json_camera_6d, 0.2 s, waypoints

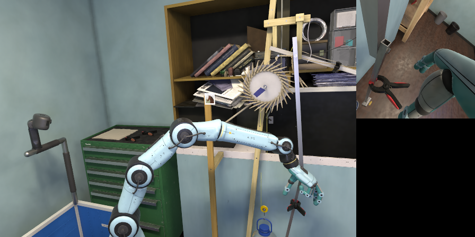R 555 354 1144, -6 94 32, 91 19 -37, 108, tips 18 -8 148, 28 119 149, 8 118 149, -12 48 79, -26 46 71. Camera 1512, -8 -97 -23
{"arm": {"position": [0.555, 0.354, 1.144], "rotation": [0.409, -0.272, 0.871, 0.910, 0.185, -0.370], "gripper": 0.108, "thumb": [0.018, -0.008, 0.148], "index": [0.028, 0.119, 0.149], "middle": [0.008, 0.118, 0.149], "ring": [-0.012, 0.048, 0.079], "little": [-0.026, 0.046, 0.071]}}

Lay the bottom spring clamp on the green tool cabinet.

{"arm": {"position": [0.553, 0.375, 1.151], "rotation": [0.409, -0.272, 0.871, 0.910, 0.185, -0.370], "gripper": 0.100, "thumb": [0.018, -0.003, 0.148], "index": [0.028, 0.115, 0.149], "middle": [0.008, 0.113, 0.149], "ring": [-0.012, 0.048, 0.079], "little": [-0.025, 0.046, 0.071]}}
